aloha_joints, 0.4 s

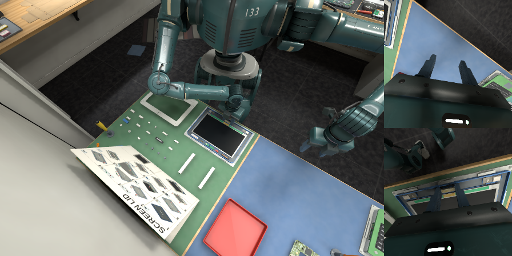R joints 60 0 -105 103 -122 84 -54, 239 78 24, 0 0 -100, 31 95 0, 33. L joints 106 84 -117 115 -93 80 -146, 365 400 175, 0 1 -100, -4 100 1, 56. Torso joints 459. Base. Camera 719 87 802, -43 -19 -88, -33 94 -4
[1.854, 1.460, -2.040, 2.009, -1.629, 1.388, -2.556, 0.51, 1.055, -0.002, -1.830, 1.790, -2.134, 1.460, -0.934, 0.30, 0.459, 0.000, 0.000, 0.000]

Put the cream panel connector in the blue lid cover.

[1.854, 1.458, -2.039, 2.004, -1.626, 1.388, -2.559, 0.51, 1.043, -0.004, -1.845, 1.770, -2.148, 1.442, -0.941, 0.00, 0.458, 0.000, 0.000, 0.000]
